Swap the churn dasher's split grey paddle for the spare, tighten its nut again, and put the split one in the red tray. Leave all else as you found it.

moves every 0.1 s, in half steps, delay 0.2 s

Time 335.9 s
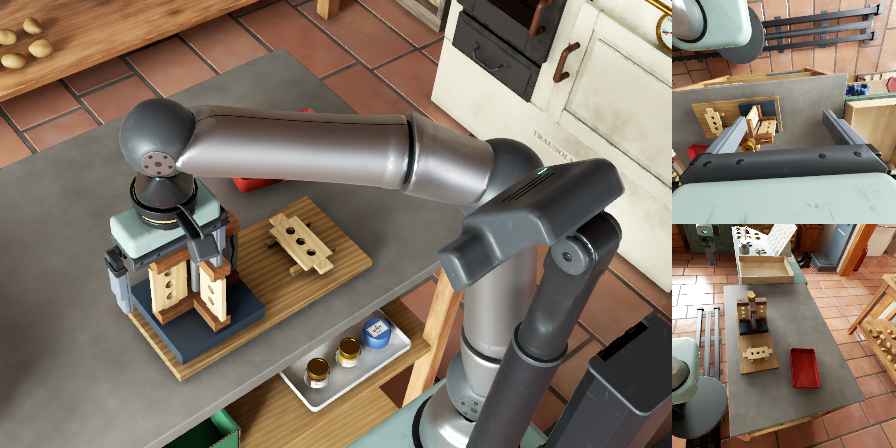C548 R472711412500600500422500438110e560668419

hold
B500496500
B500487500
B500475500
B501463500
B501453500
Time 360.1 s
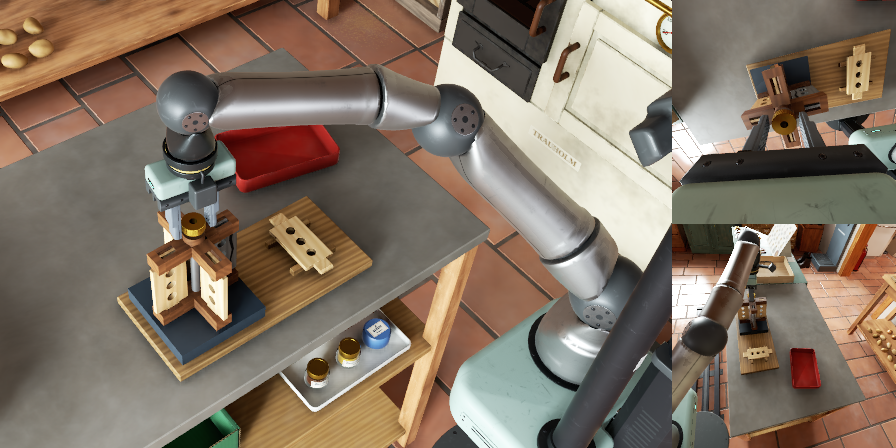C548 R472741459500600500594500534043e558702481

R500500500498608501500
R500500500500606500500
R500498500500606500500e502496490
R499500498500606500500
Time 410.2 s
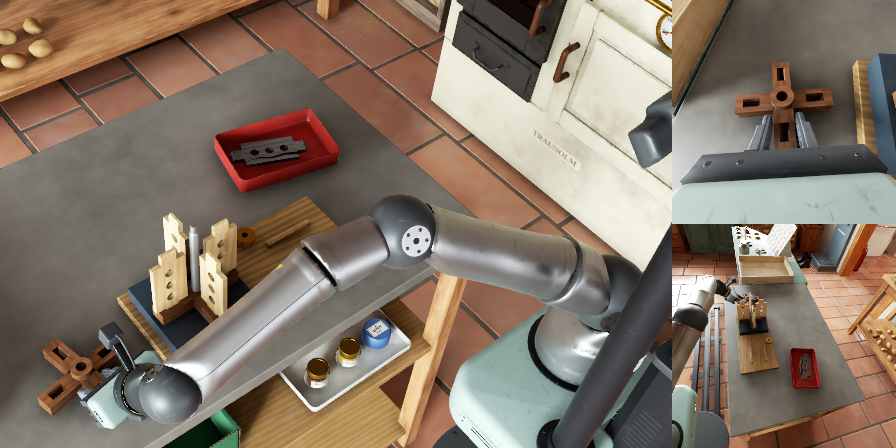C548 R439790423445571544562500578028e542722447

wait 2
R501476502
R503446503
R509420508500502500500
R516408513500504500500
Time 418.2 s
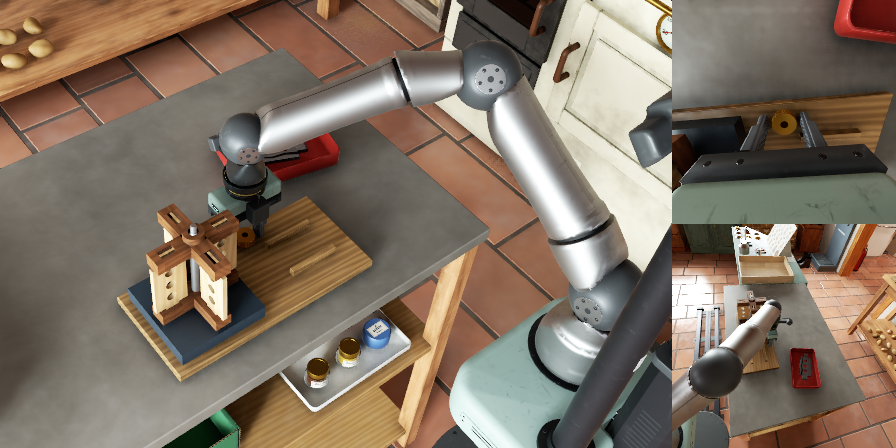C548 R489788494501600500577500563046e573700504

hold
hold
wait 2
R499476498
R497450497
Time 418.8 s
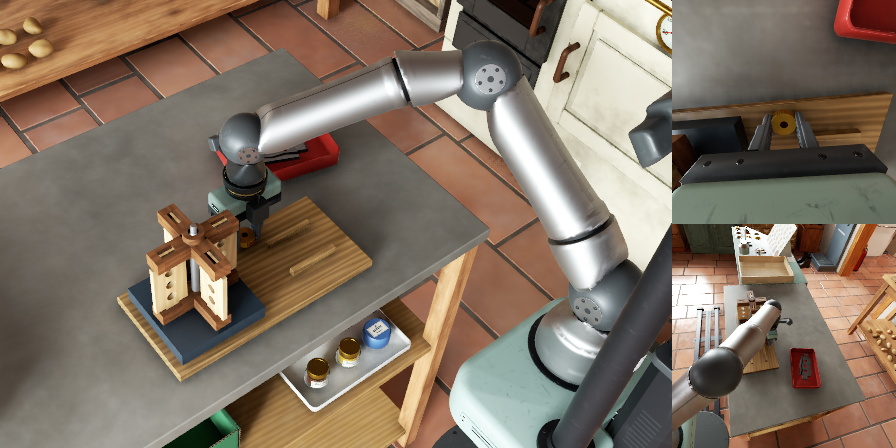C548 R489788494501600500577500563032e573700504

R499426496500492500500
R498412494500484500500
R498402494500478500500
R498402494500474500500
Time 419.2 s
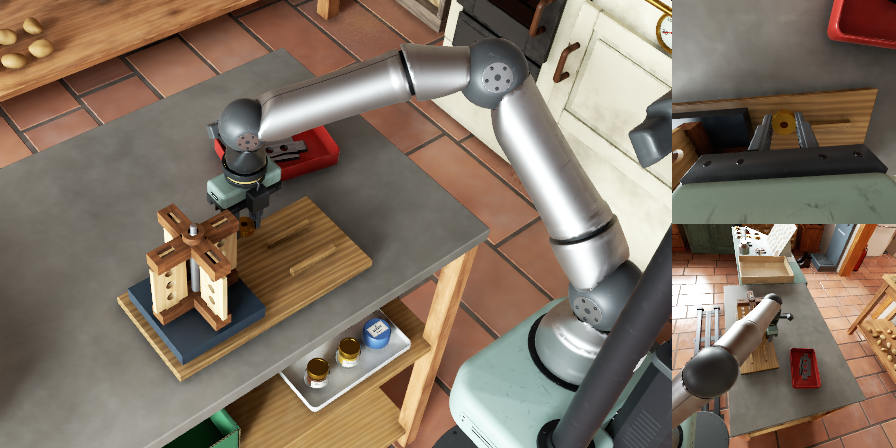C548 R488776493500600500575500567032e576696501

R496404495500470500500
R495404491500466500500
R494406487500464500500
R489408478500462500500
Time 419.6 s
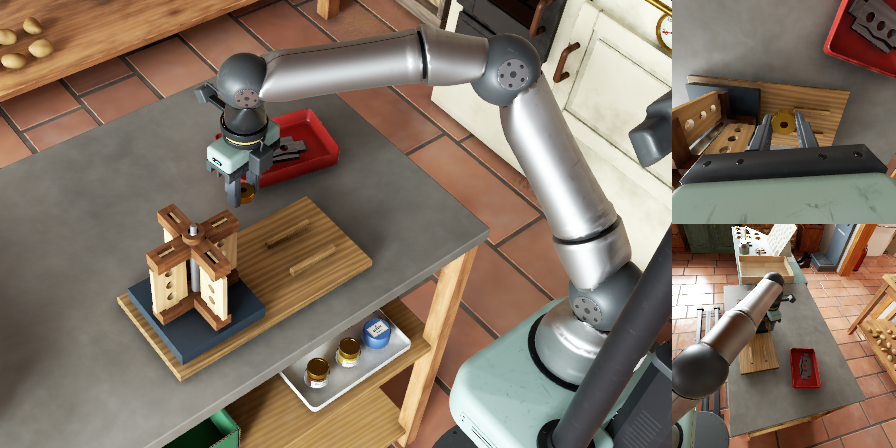C548 R487754492500600500559500581032e578693498

R479426457500462500500
R470448436500464500500
R462472422500468500500
R459490414500472500500
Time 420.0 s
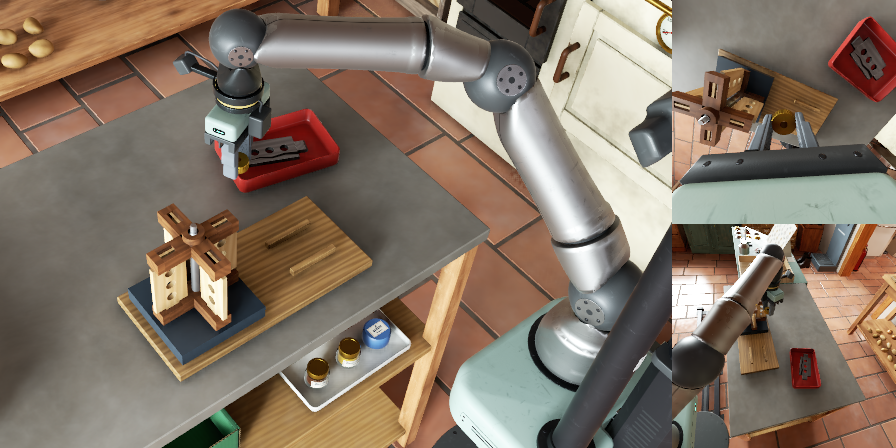C548 R484736484500600500533500594032e571694491

R459502414500478500500
R464508423500484500500
R475514443500490500500
R483516465
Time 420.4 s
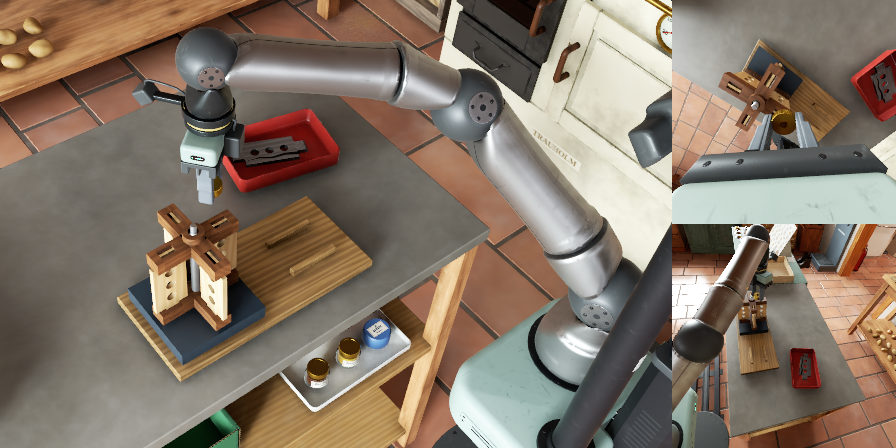C548 R475734466500600500514500599032e560700480

R491510484
hold
hold
hold
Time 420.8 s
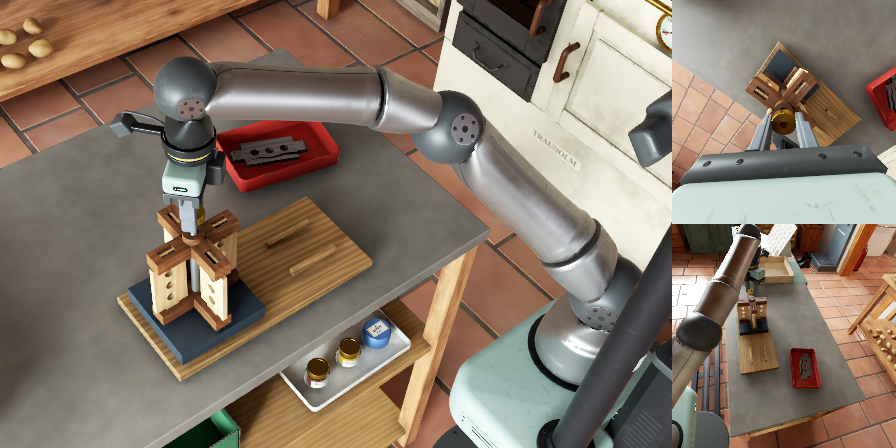C548 R472736459500600500511500599032e557702477

hold
R500502500
R500506500
R500510500
R501510502
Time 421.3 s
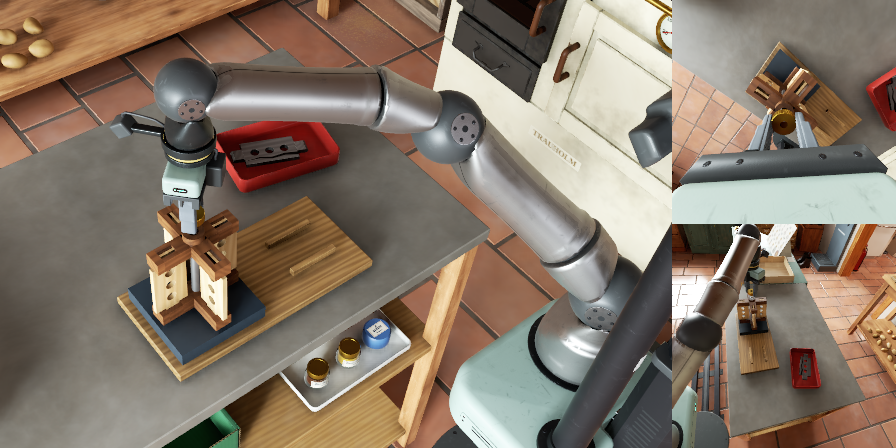C548 R472737459500600500511500599032e557702478

R500508500
R500508500
R500510500
R500510500
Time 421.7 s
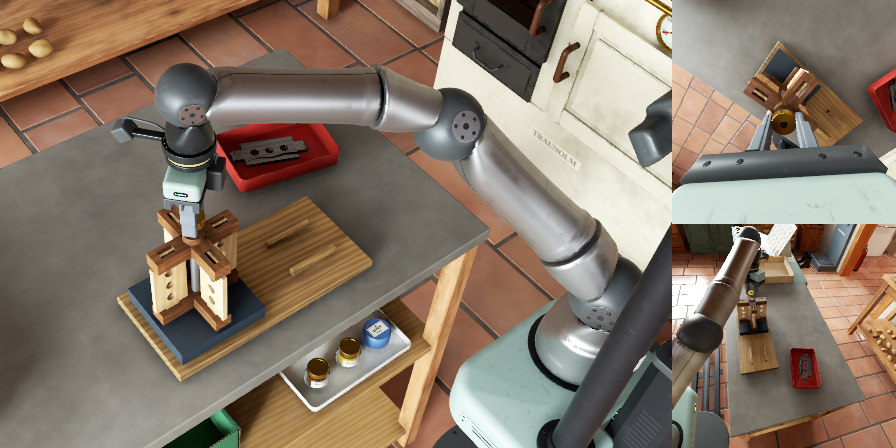C548 R472739459500600500511500599032e558702479

hold
R500502500
hold
R500502500
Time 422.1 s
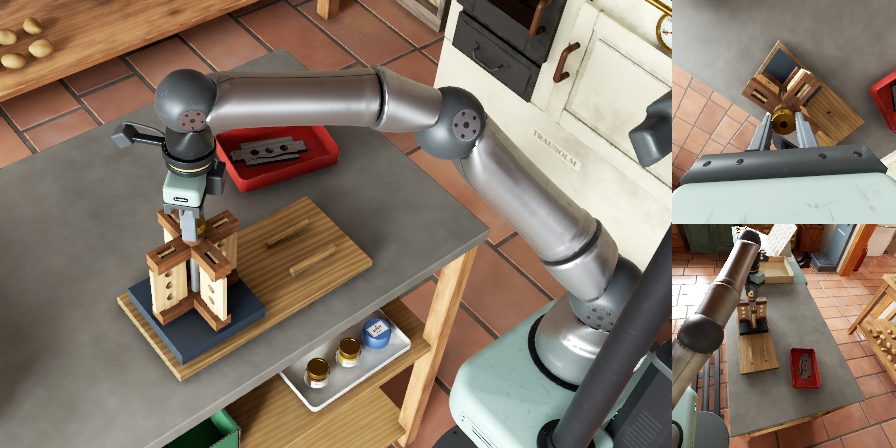C548 R472741459500600500511500599032e558702479

hold
R500502500500526500500
R500502500500570500500e502498499
R500502500500598500500
R498502501500608500500
R500502500500610500500
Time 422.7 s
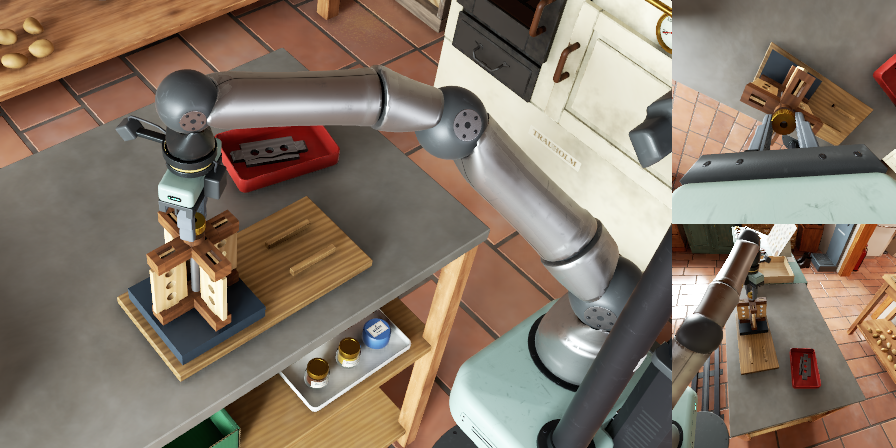C548 R472741459500600500544500590032e559701479

R500502500500608500500
R500502500500608500500
R499502498500608500500
R500502500500608500500
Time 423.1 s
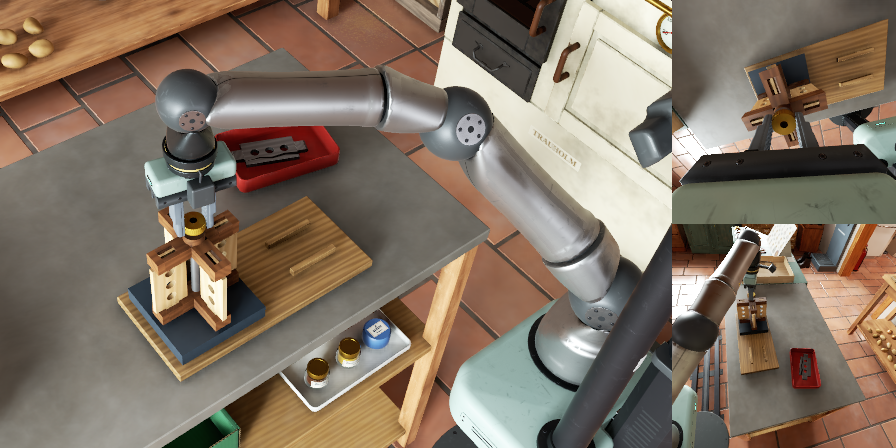C548 R472741459500600500596500527032e560699475

R498502501500610500500
R500502500500608500500
R500502500500608500500
R500502500500610500500e501496492
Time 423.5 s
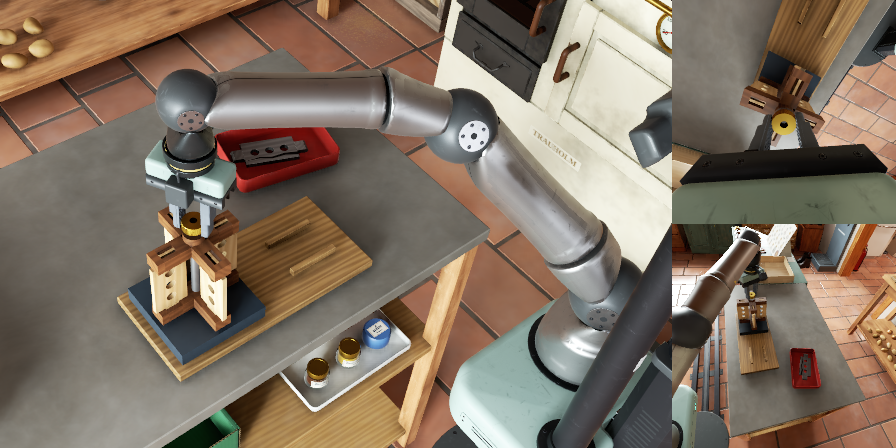C548 R472741459500600500584500446032e561697472

R498502501500610500500
R500502500500608500500
R500502500502608499500
R500502500500608500500
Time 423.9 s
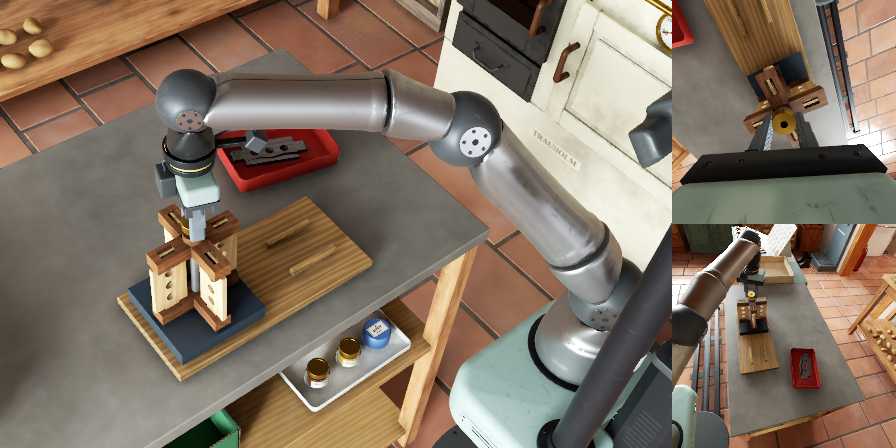C548 R472741459500600499517499401032e561696469

R500502500500608500500
R500502500500608500500
R500502500500610500500
R500502500500610500500
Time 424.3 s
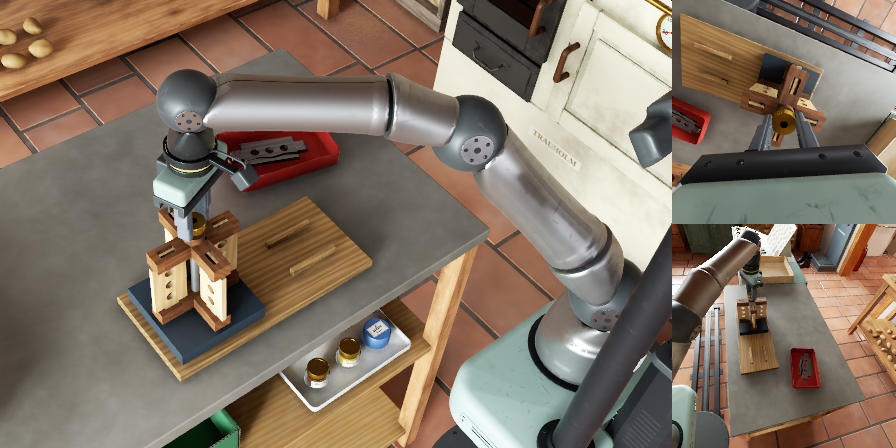C548 R472741459500600500438500421032e562695466

R500502500500608500500
R500502500499608498500
R500502500499608498500
R500502500500608500500
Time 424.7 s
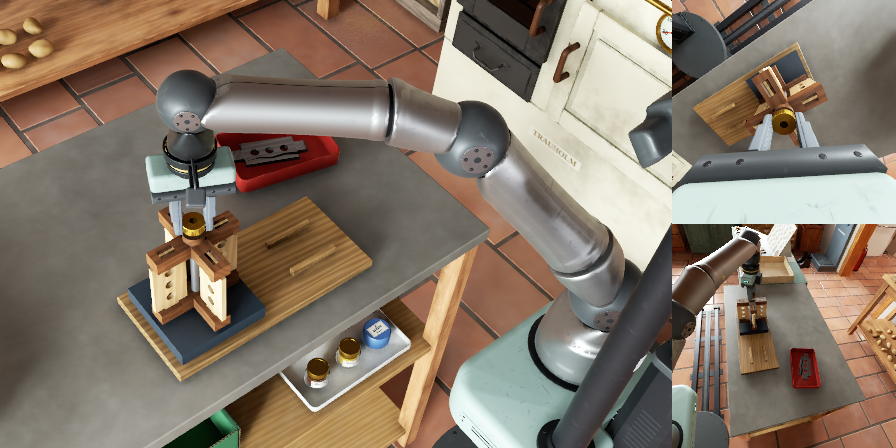C548 R472741459500600500400500494032e562694462

R500502500500608500500
R500502500500608500500
R500502500500610500500e498500491
R500502500500584500500
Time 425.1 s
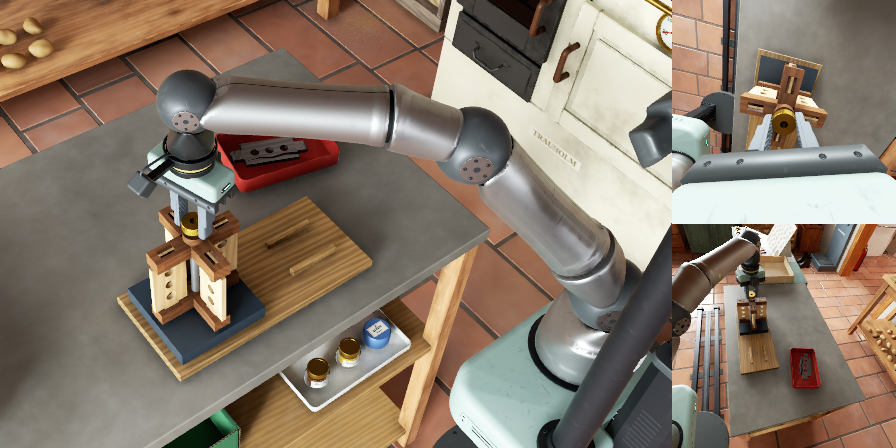C548 R472741459500600500428500570032e562694459

R500502500500540500500
hold
hold
R500502500500498500510
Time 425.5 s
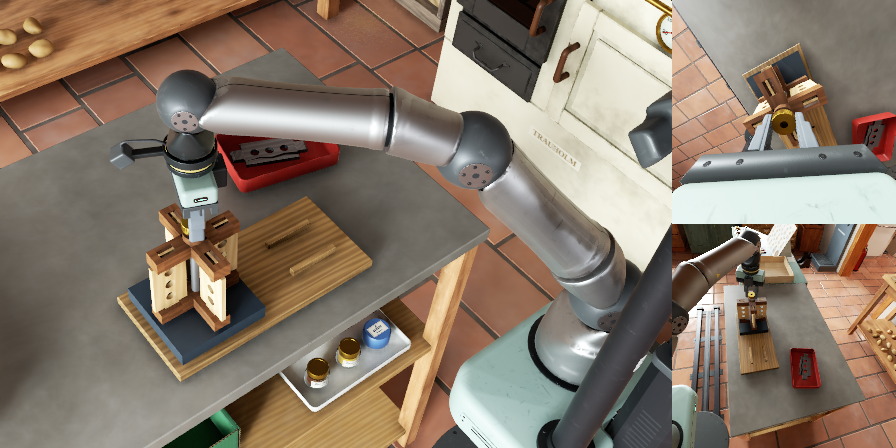C548 R472741459500600500470500595032e562694458

hold
hold
hold
R500500500500492500500
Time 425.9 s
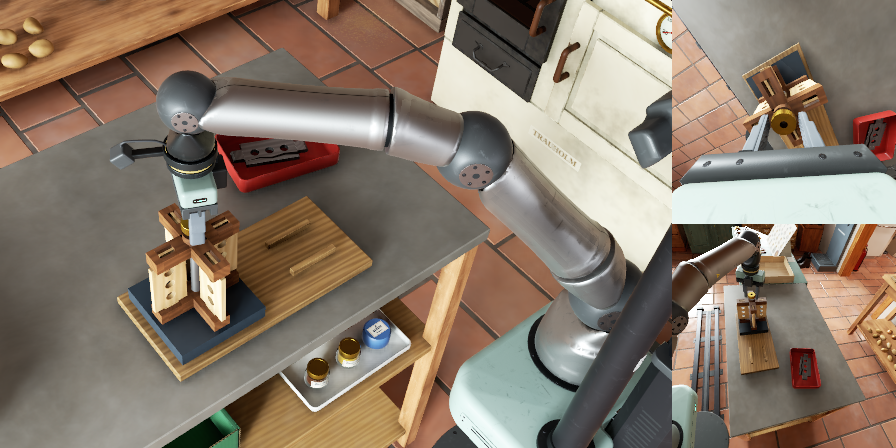C548 R472741459500600500470500595042e562694458

R500500500500454500500
R500500500500414500500
R500500500500396500500
R498500501500394500500
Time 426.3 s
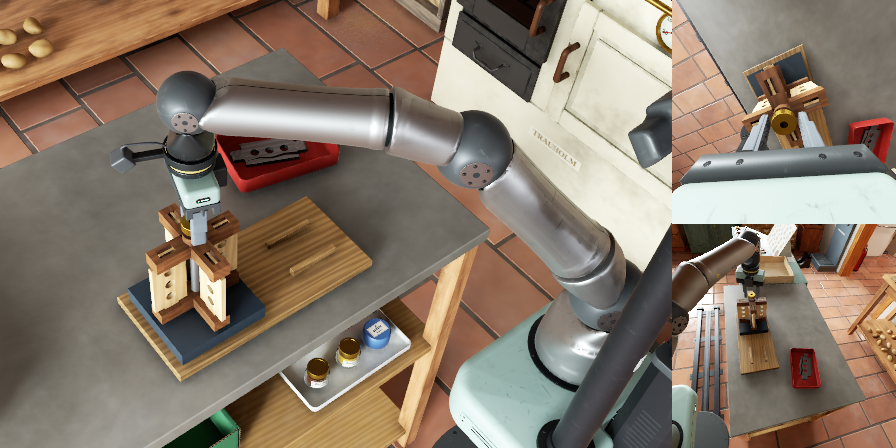C548 R472741459500600500447500585042e562694459

R500500500500394500500
R500500500500394500500
R500500500500392500500
R500500500500394500500
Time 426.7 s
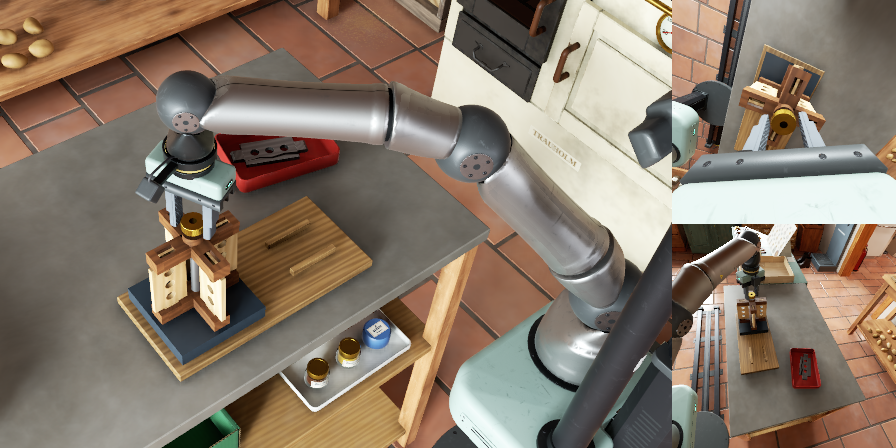C548 R472741459500600500402500520042e562694462

R500500500500394500500
R500500500502394499500
R500500500502394499500
R500500500500394500500
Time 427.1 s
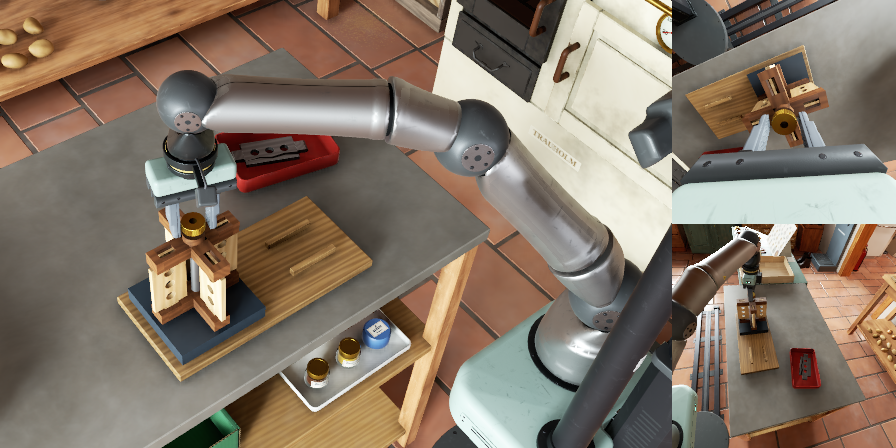C548 R472741459500600500419500441042e562695465

R500500500500392500500
R500500500500394500500e497506521
R500498500499394498500
R498500501500394500500
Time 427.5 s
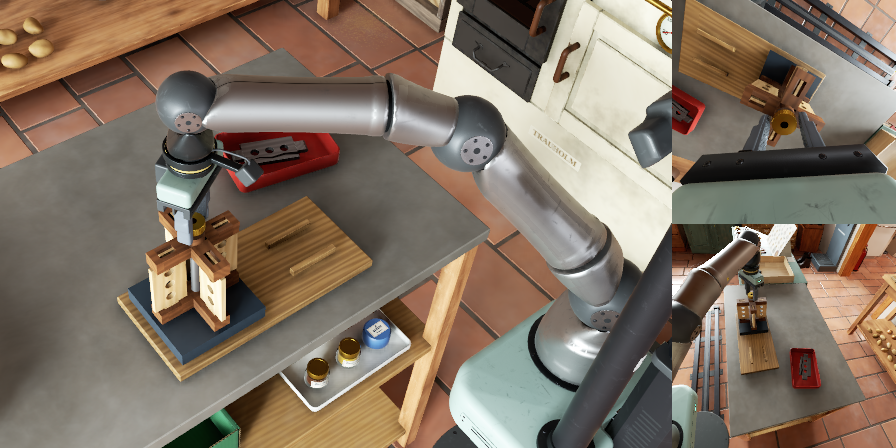C548 R472741459500600500488500401042e561696469

R499500498500394500500
R502498499500394500500
R500500500500394500500
R500500500500394500500
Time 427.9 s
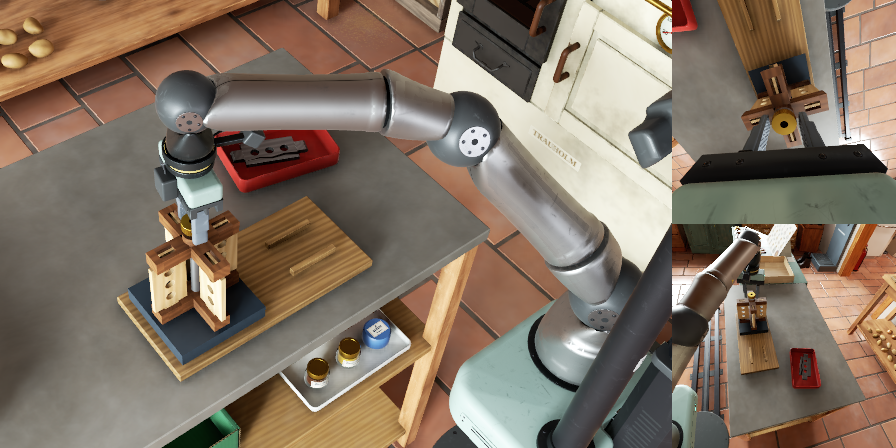C548 R472741459500600500564500423042e560697472

R500502500500392500500
R501500502500394500500
R500500500500394500500
R500500500500392500500
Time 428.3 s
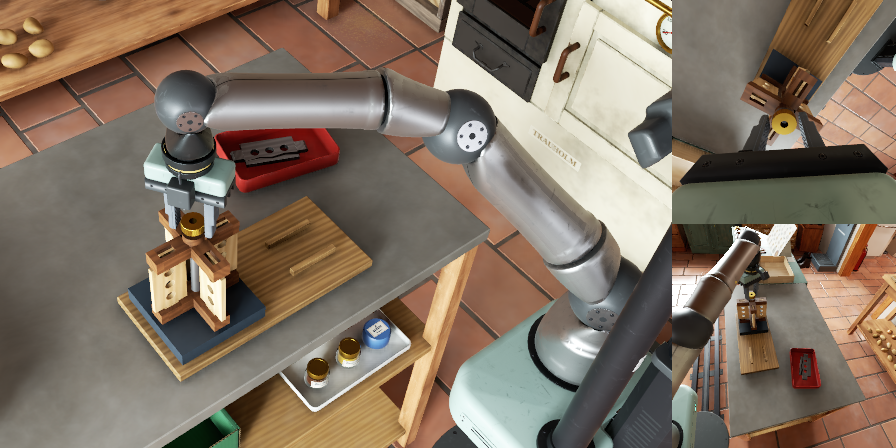C548 R472741459500600500600500495042e560699475

R498500501500394500500
R500500500500394500500e494510518
R500500500500394500500
R501500502500402500500
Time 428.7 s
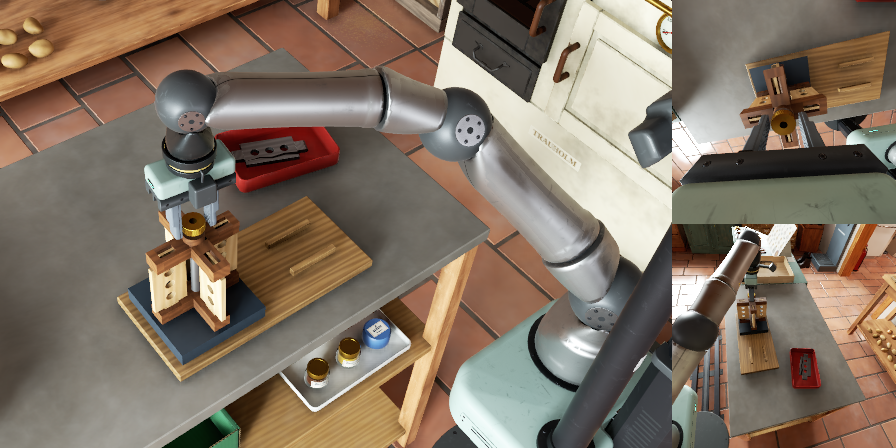C548 R472741459500600500571500570042e559701478

R499500498500438500500
hold
R500500500
R502500499498500501460
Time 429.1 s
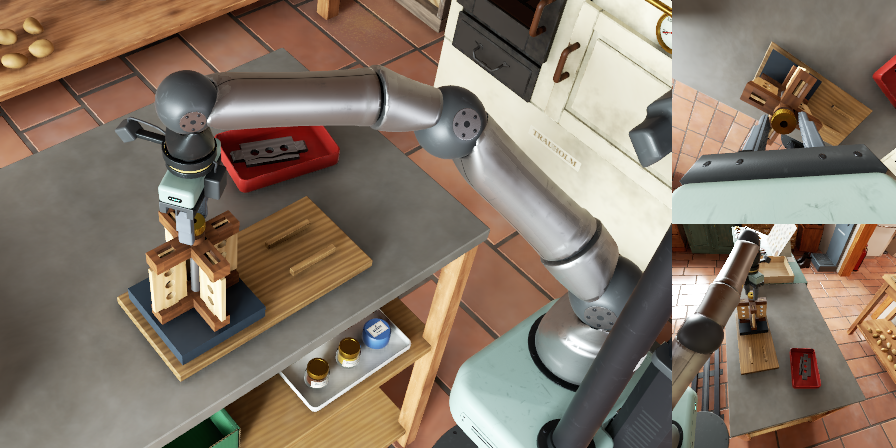C548 R472741459500600500521500598042e558702479

R500500500498500501460
R500500500500500500468
hold
R500500500500508500500
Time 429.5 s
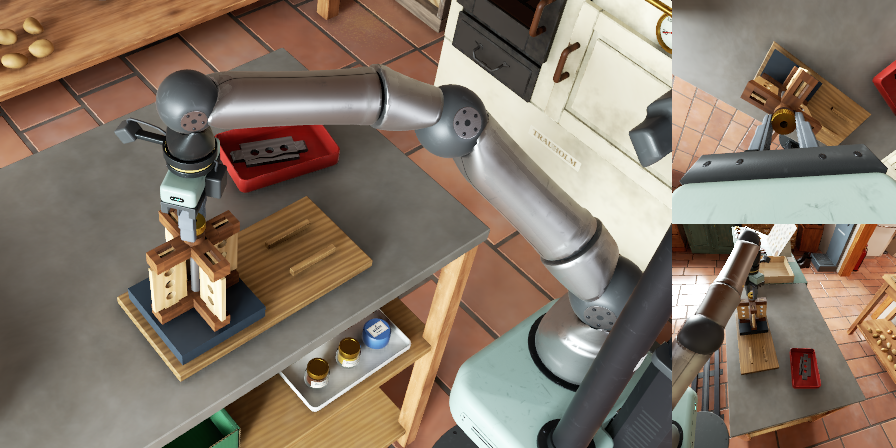C548 R472741459500600500521500598032e558702480

R500500500500546500500
R500500500500586500500
R500500500500604500500
R500500500500606500500
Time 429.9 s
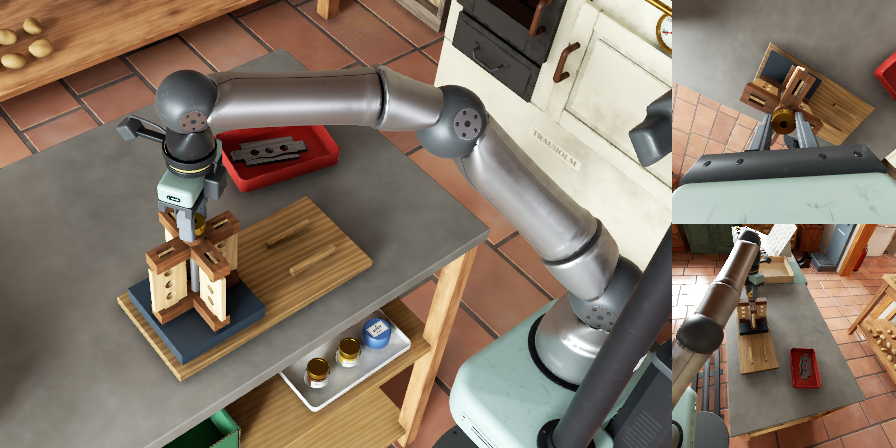C548 R472741459500600500544500590032e559701478

R500500500500606500500
R500500500500606500500e501496492
R500500500500606500500
R500500500500608500500
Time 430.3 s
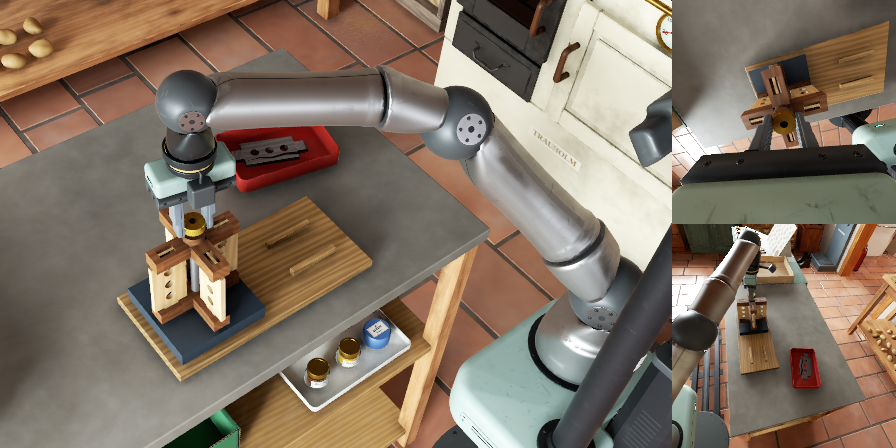C548 R472741459500600500596500529032e560699476

R500500500500608500500
R500500500500606500500
R500500500500606500500
R500500500500608500500
